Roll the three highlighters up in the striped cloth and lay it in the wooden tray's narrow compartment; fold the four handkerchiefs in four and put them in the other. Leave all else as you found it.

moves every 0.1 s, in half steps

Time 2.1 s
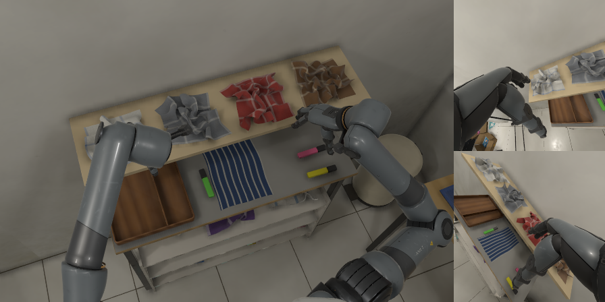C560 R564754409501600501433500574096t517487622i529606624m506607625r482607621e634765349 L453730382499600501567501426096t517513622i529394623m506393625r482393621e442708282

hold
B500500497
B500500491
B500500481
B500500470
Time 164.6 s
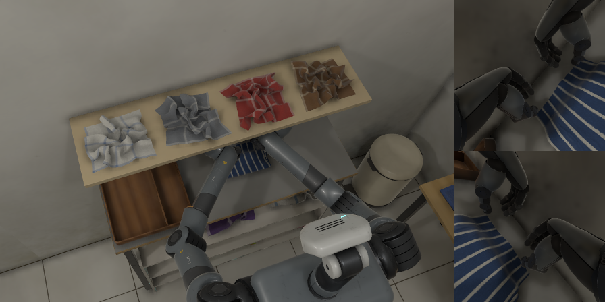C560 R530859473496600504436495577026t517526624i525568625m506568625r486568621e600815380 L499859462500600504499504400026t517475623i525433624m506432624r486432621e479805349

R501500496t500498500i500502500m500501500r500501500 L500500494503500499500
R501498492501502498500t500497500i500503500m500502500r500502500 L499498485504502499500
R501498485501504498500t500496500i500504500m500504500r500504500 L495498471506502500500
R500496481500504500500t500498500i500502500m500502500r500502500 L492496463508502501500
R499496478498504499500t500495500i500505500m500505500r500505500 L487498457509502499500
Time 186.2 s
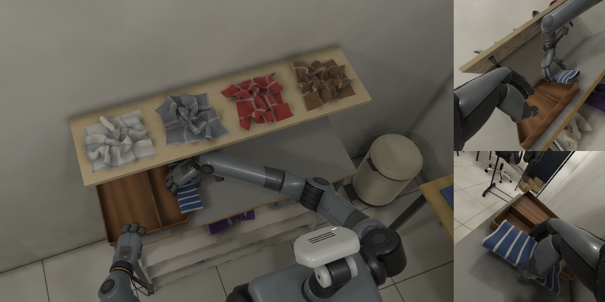C560 R473857418500600500405500469068t517502623i527587625m506586624r484584621e576811391 L442835364505587550492550414026t517475623i525433624m506432624r486432621e454776239

hold
hold
R501498498
hold
R498500499
R492502499501500498500
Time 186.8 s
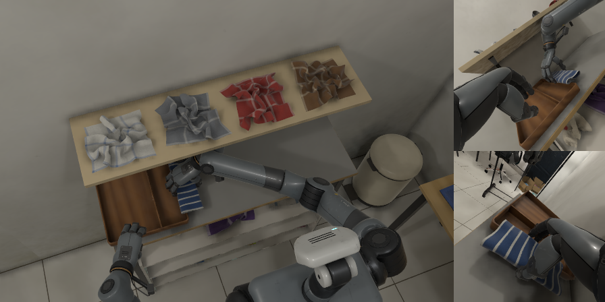C560 R473857418500600500405500469068t517502623i527587625m506586624r484584621e576811391 L442835364505587550492550414026t517475623i525433624m506432624r486432621e454776239

R489500496501500496500
R489500496501500496500
R489500496501500496500
R489502496
R489502496501500498500
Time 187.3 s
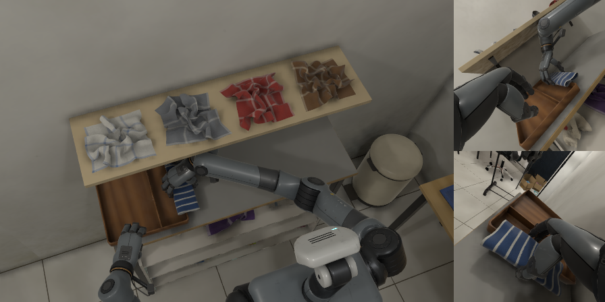C560 R470858417503600501405503469068t517502623i527587625m506586624r484584621e571809390 L442835364505587550492550414026t517475623i525433624m506432624r486432621e454776239

R490502499501500496500
R489502496
R489502496501500498500
R489504496501500496500
R489504496
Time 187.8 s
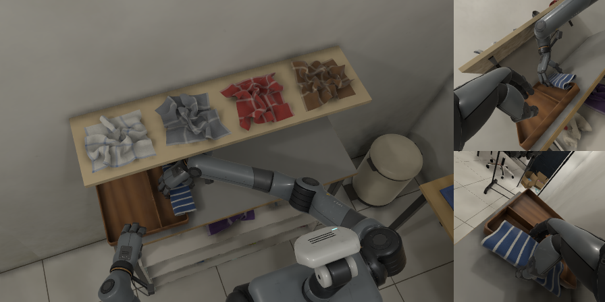C560 R467858416506600502405506469068t517502623i527587625m506586624r484584621e567807389 L442835364505587550492550414026t517475623i525433624m506432624r486432621e454776239

R489502496501500498500
R491502497501500496500
R489504496e484482497
R489504496501500498500e483480500
R491502497501500498500
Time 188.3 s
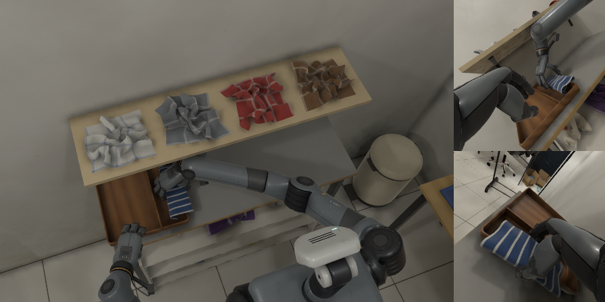C560 R464858415509600503405509469068t517502623i527587625m506586624r484584621e563803388 L442835364505587550492550414026t517475623i525433624m506432624r486432621e454776239

R489502496501500498500
R491502497501500498500
R496502499
hold
hold
hold
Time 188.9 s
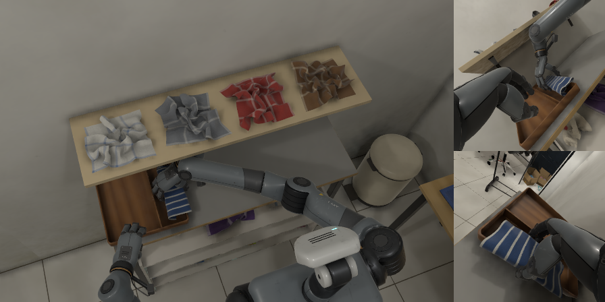C560 R463859415510599503406510469068t517502623i527587625m506586624r484584621e560801386 L442835364505587550492550414026t517475623i525433624m506432624r486432621e454776239

R496502499499500502500
R491502497499498504500e496490501
R489500496498498506500e497490503
R490500499e496492501
R490500499499498504500e495492496
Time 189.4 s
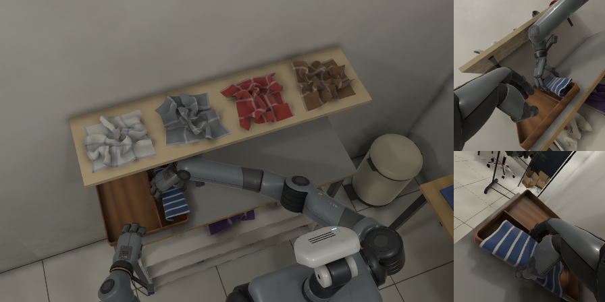C560 R460859414507600502406507468068t517502623i527587625m506586624r484584621e559799387 L442835364505587550492550414026t517475623i525433624m506432624r486432621e454776239

R489502496498498506500e492494497
R489502496498498506500e494494498
R491500497498498506500e494494498
R489502496e494494494
R489502496498500506500e493496495
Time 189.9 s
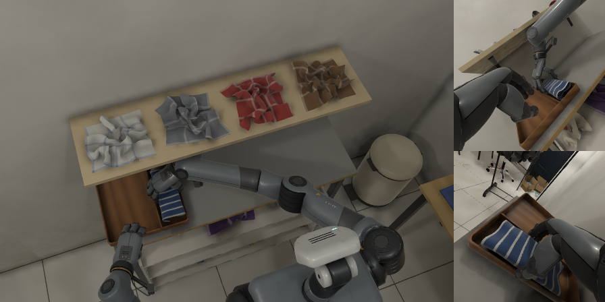C560 R457859413503600501406503466068t517502623i527587625m506586625r484584621e557797386 L442835364505587550492550414026t517475623i525433624m506432624r486432621e454776239

R491500497e495496496
R502500501501500498500e503502499
R506502502501500498500e505506504
Rt500509500
R502500501
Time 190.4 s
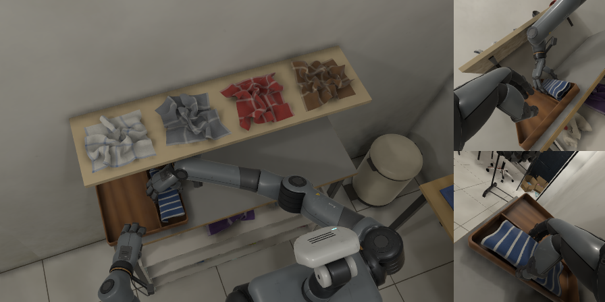C560 R457859413503600501406503466068t517502623i527587625m506586625r484584621e557797386 L442835364505587550492550414026t517475623i525433624m506432624r486432621e454776239

hold
Rt500509501i500497500r500497500
hold
Ri500496500
R502500501499500502500
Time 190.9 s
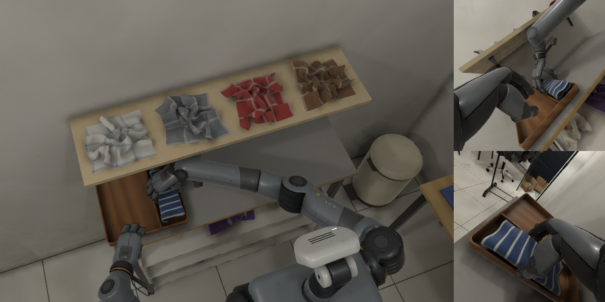C560 R457858413503600501406503466068t517502624i527587625m506586625r484584621e557797386 L442835364505587550492550414026t517475623i525433624m506432624r486432621e454776239

Rt500509500i500497500
R501500503499500504500t500506500i500499500m500499500r500500499e507494511
Rt499500500i500504500m500505500r499506500e507492511
R502500501t500496500i501506500m500508500r499510500
R502500501499500504500t500497500m500506500r499508500
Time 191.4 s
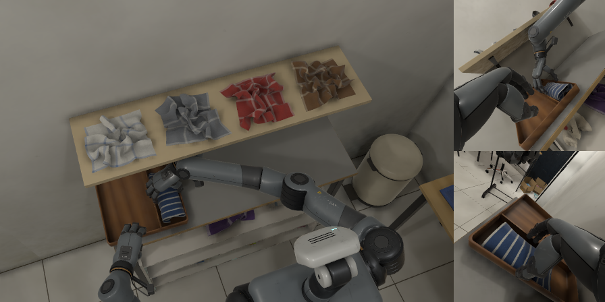C560 R458858413501600500406501466074t517502624i528592625m506592625r483592621e558796388 L442835364505587550492550414026t517475623i525433624m506432624r486432621e454776239

Rt500493500i501506500m500506500r499507500e507494509
R502500501t500494500
Rt500494500i501506500r500502500
Rt500499500
Rt500502500i501505499
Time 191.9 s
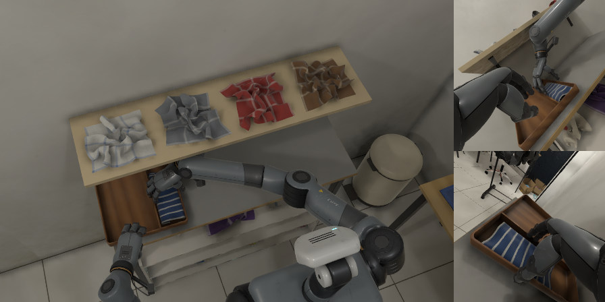C560 R458858414499600500406499466085t517495624i528595625m506596625r483596621e560796389 L442835364505587550492550414026t517475623i525433624m506432624r486432621e454776239

hold
hold
Ri500504499
hold
Ri500501500
